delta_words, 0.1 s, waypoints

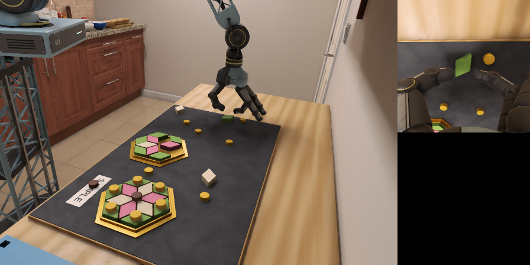R 139 426 1020, 0 100 -1, 91 -1 -41, 34, tips 0 -30 158, 30 125 157, 0 27 160, -30 125 157. Camera 478, 2 46 89, 100 -5 0

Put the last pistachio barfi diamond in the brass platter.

R down 15 ccw 1 close 1t500501500i500500500m500500500r500499500
